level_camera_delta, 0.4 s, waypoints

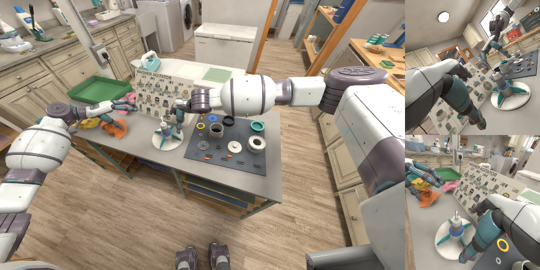R -143 530 506, -38 92 -10, -32 -3 95, 119, tips 22 -12 152, 34 127 155, 9 129 154. L -413 527 527, 52 80 28, -70 60 -39, 119, tips 21 14 152, 30 -130 154, 6 -130 154. Base. Head -6 52. Camera 702, 0 79 61, 100 0 0

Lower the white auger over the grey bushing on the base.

R648495475504507485498t500501501i500499500m500498500 L500501500500500500500t500500500i500500500m500500500 B500500500
